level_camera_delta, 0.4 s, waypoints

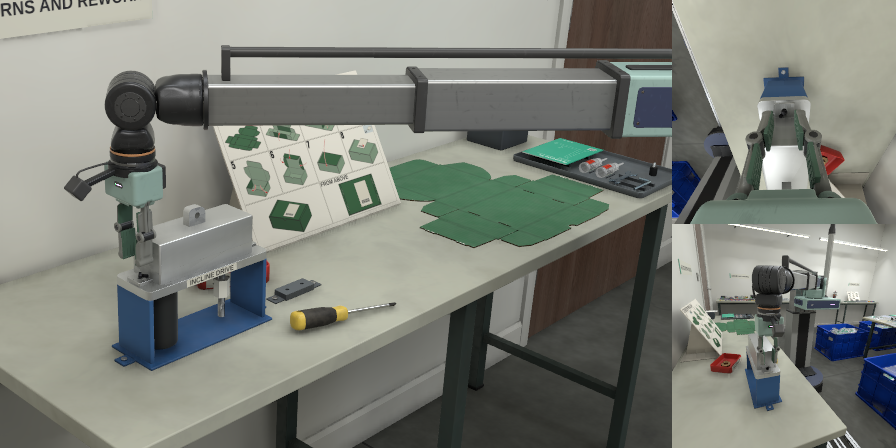R -263 625 1402, 0 100 0, -74 0 68, 26. Camera 1581, 2 38 93, 100 -5 0

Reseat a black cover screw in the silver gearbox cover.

R500509500500501500500
